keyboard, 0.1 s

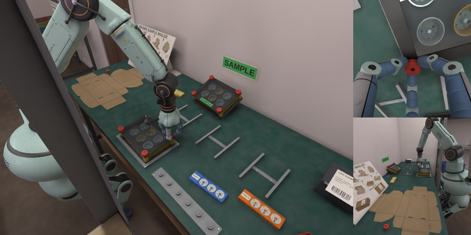R -48 626 610, 1 100 0, 10 0 99, 20, tips 0 -16 146, 16 9 146, -16 10 146. Base. Camera 694, -2 65 76, 100 4 0

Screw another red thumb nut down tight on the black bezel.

> e12 x15
